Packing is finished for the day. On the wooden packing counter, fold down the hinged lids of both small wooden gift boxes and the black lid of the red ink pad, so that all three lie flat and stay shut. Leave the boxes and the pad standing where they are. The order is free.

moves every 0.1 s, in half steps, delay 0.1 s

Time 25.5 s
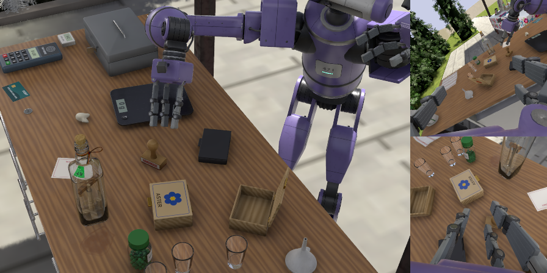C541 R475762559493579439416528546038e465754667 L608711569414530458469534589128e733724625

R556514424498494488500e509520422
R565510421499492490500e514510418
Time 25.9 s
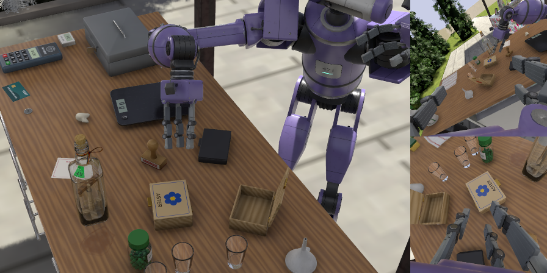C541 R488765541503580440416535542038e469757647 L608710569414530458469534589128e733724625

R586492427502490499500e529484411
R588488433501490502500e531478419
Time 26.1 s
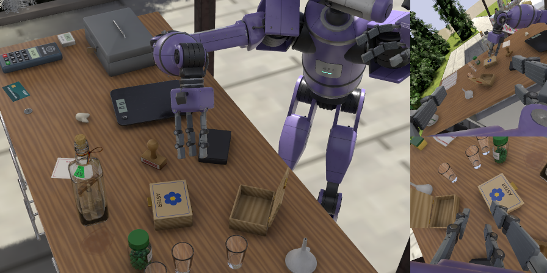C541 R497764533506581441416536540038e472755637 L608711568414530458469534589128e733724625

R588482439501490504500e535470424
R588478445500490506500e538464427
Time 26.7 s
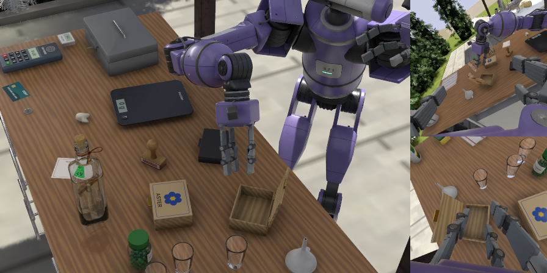C541 R526758515505582443409527531038e486742614 L608711568414530458469534589128e733724625

R563472472498494513500e539456463
R556472478497496511500e538456467
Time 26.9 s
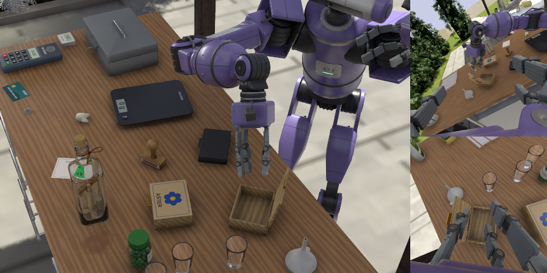C541 R533755511502582443407523529038e490737609 L608711568414530458469534589128e733724625

R549476483497498511500e535462472
R541476485497498511500e533464477
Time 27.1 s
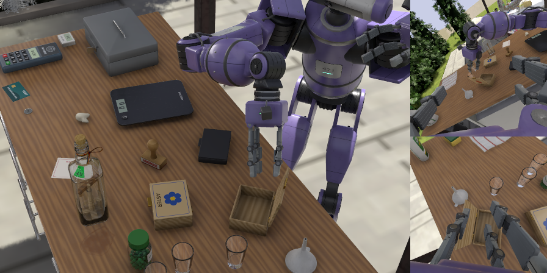C541 R539752509499582443406518528038e495733606 L608711569414530458469534589128e733724625

R534480487499498509500e528474481
R528482489498498507500e525476486
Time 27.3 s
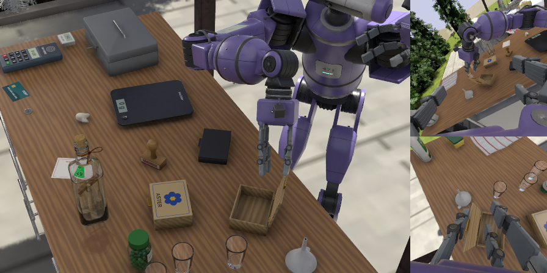C541 R543749507496582442405514527038e498729604 L608710569414530458469534589128e733724625

R521488493498498507500e517478493
R515490495497498505500
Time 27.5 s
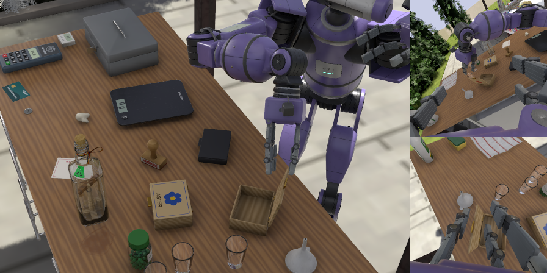C541 R546748506494581442404512526038e500727603 L608711568414530458469534589128e733724625

R508494498499500503500
hold
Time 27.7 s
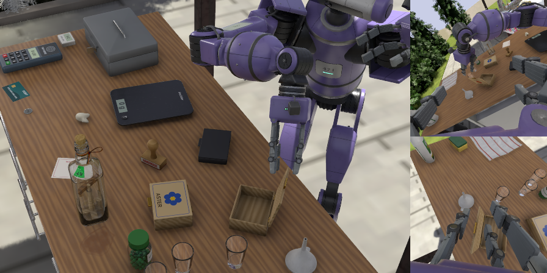C541 R548747506493581441404511526038e501726602 L608711569414530458469534589128e733724625

hold
R500500500
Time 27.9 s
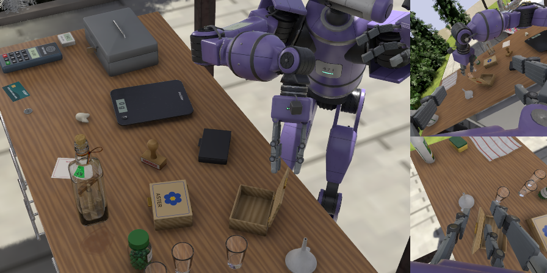C541 R548746506493581441404510526038e501726602 L608711569414530458469534589128e733724625

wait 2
R498512501
R496528501
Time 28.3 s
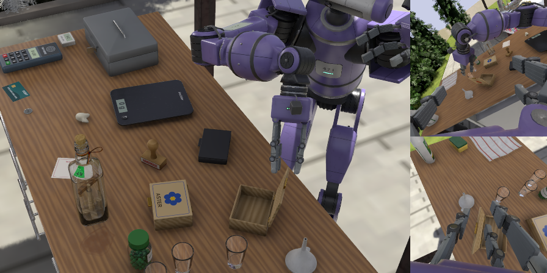C541 R548747506493581441404511526038e501727602 L608711569414530458469534589128e733724625

R496546499
R496554499
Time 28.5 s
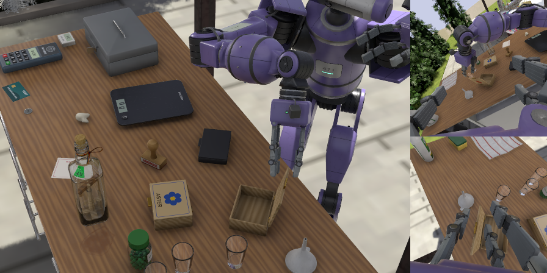C541 R547752506493581441404511526038e499729602 L608711569414530459469534589128e733724625

R494558502
R496556501
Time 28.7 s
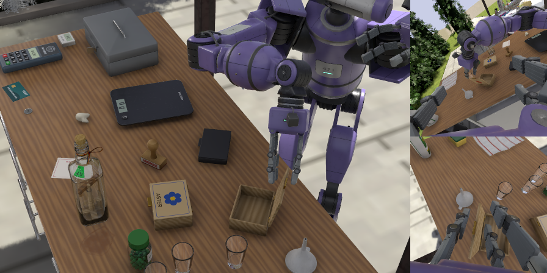C541 R547759506493581441404510526038e498732603 L608711568414530459469534589128e733724625

R494544502
R490526503
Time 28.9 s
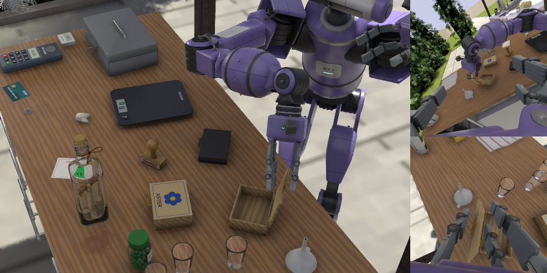C541 R546764506493580441404510526038e497735603 L608711569414530459469534589128e733724625

R481510506499500498500
R468498510498500494500
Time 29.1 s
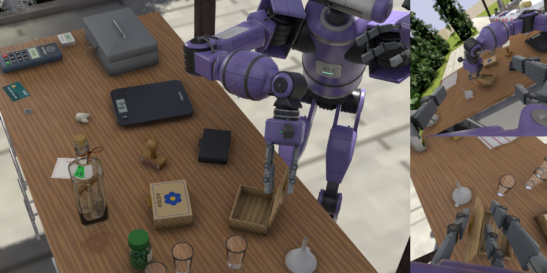C541 R544765507493580441404511526038e495736605 L608711568414530459469534589128e733724625

R455494512497500490500
R450498514496500489500
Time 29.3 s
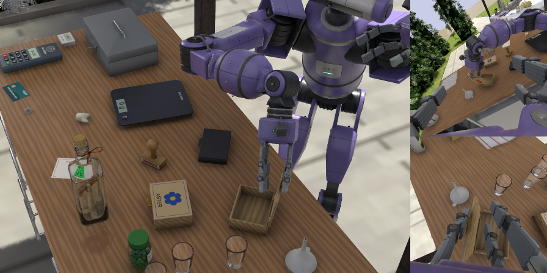C541 R539765508496580440405515526038e491737608 L608711569414530459469534589128e733724625

R448508514498500486500
R448518514497500484500e459516549
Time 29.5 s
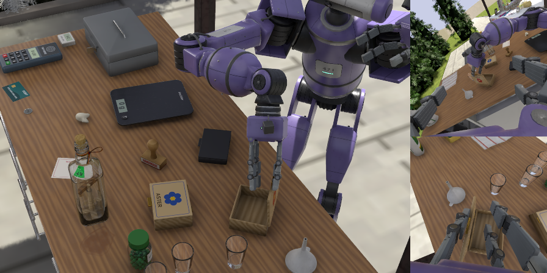C541 R534765510500579439405520526038e487739613 L608711569414530459469534589128e733724625

R452528513495500483500e459522550
R455534512495500485500e464526547
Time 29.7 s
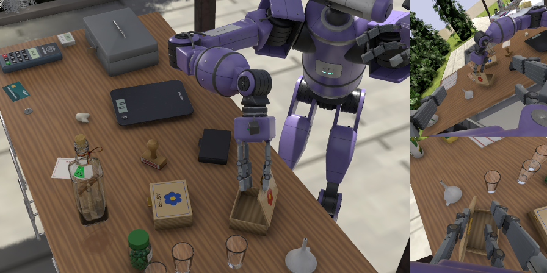C541 R528768511505578437407527525038e482741619 L608711569414530459469534589128e733724625

R463536509496500489500e474520537
R471530507498500492500e482516529
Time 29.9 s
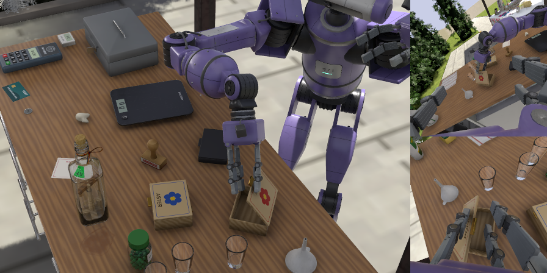C541 R524772512509577436408531525038e479743623 L608710569414530459469534589128e733724625

R477530507
R481528506
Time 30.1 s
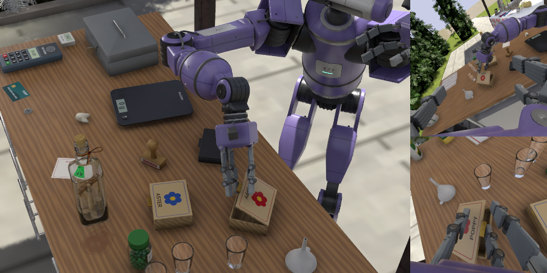C541 R521776513510576436409533525038e477745626 L608711569414530459469534589128e733724625

R486522502
R488518502
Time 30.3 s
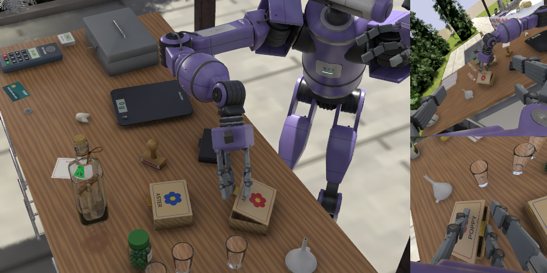C541 R520778513510576436409533525038e477746627 L608711569414530459469534589128e733724625

R487514504
R485512505
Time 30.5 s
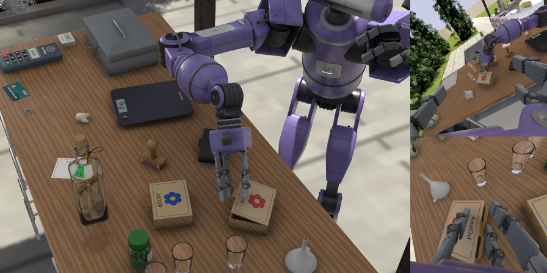C541 R518780514510576436409533525038e476747628 L608711569414530459469534589128e733724625

R483506505
R483502505
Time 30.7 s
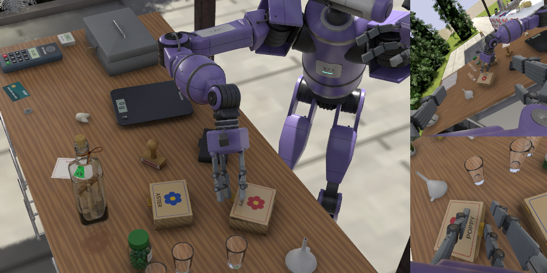C541 R516781514510576436409533525038e475747629 L608711569414530459469534589128e733724625

R489500504
R494500500
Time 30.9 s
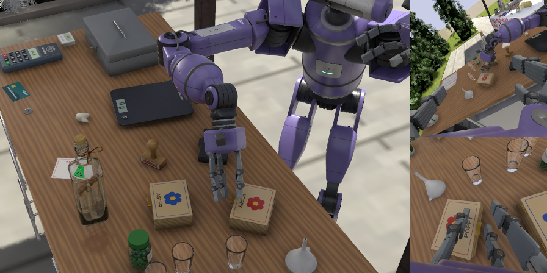C541 R515781515510576436409533525038e475747630 L608711569414530458469534589128e733724625

hold
R500500500
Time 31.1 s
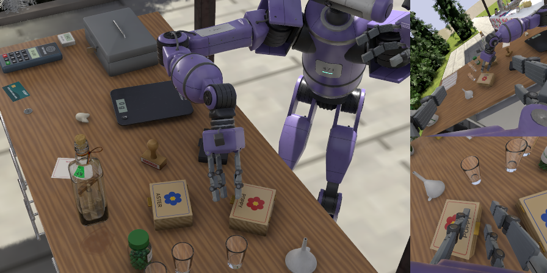C541 R514781515510576436409533525038e475747630 L608711569414530458469534589128e733724625

R501500502500500500540
R499488504500500500540
R498472507500500500540
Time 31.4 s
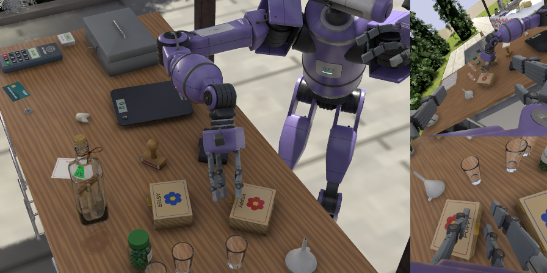C541 R514780515510576436409533525038e475747630 L608711569414530458469534589128e733724625

R497448518500500500540
R496432533500500500540
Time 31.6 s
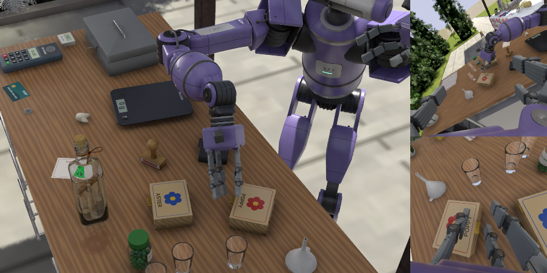C541 R514776516510576436409533525040e474745632 L608711568414530459469534589128e733724625

R493424546500500500540
R489428560500500500540
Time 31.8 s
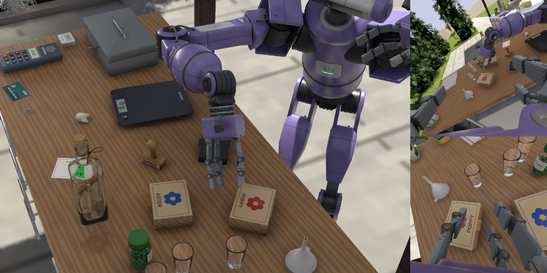C541 R513768520510576436409533525070e473741635 L608711568414530459469534589128e733724625

R487436567500500500540
R487448567502500499540
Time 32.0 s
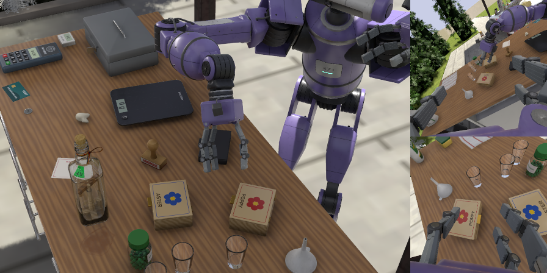C541 R512760527510576436409533525082e471737641 L608711569414530459469534589128e733724625

R490464555502500499540
R494476540
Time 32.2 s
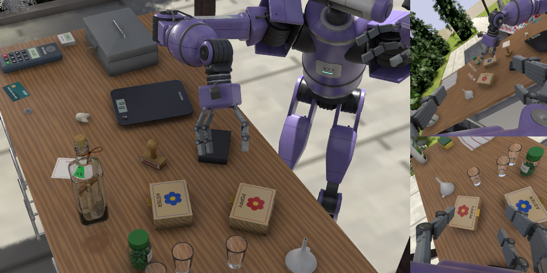C541 R511755534509576436409533525114e470735647 L608711569414530459469534589128e733724625

R496490520
R498498507
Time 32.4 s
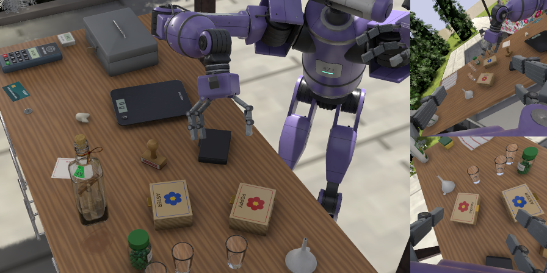C541 R510752538509576436409532525128e470734649 L608710569414530459469534589128e733724625

R500502500
hold
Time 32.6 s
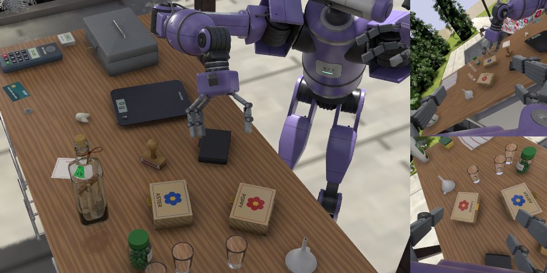C541 R510753539510576436409533525128e470734649 L608711569414530459469534589128e733724625

hold
hold
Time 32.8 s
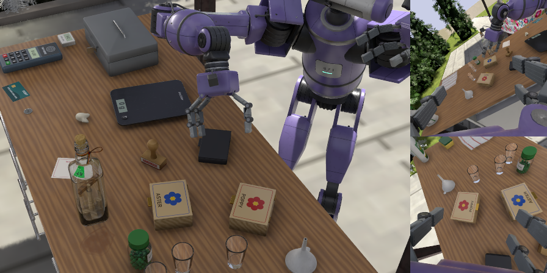C541 R510753539510576436409533525128e470734649 L608711569414530459469534589128e733724625

hold
hold
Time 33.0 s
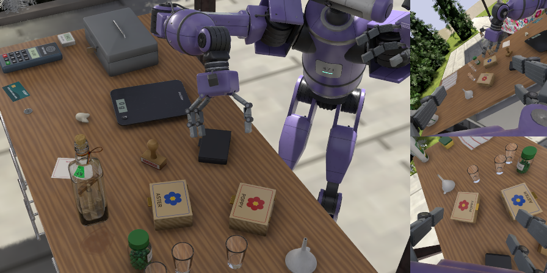C541 R510753539510576436409533525128e470734649 L608711569414530459469534589128e733724625

hold
hold
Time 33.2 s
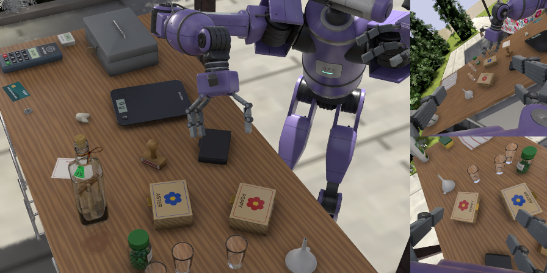C541 R510753539510577436409533525128e470734649 L608711569414530459469534589128e733724625

hold
hold
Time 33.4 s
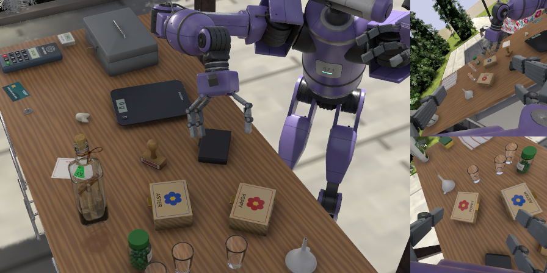C541 R510753539510577436409533525128e470734649 L608711569414530459469534589128e733724625

done
